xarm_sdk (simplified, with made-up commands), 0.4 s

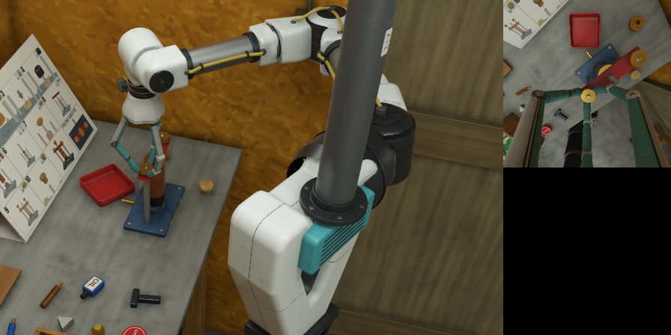R 530 -182 1002, 0 0 -100, -65 -76 0, 23, tips 0 -16 198, 18 10 199, -15 8 199. Base. Camera -365 636 2078, 45 -60 -66, -76 -65 8
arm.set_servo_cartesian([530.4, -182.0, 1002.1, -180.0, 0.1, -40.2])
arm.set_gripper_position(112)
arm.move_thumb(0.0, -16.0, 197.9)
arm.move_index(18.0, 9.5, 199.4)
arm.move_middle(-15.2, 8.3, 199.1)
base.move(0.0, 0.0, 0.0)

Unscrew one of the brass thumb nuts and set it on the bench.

arm.set_servo_cartesian([530.0, -183.8, 1005.5, -180.0, 0.2, -65.0])
arm.set_gripper_position(137)
arm.move_thumb(0.0, -19.0, 198.2)
arm.move_index(20.5, 11.3, 199.7)
arm.move_middle(-16.7, 9.5, 199.3)
base.move(0.0, 0.1, 0.0)
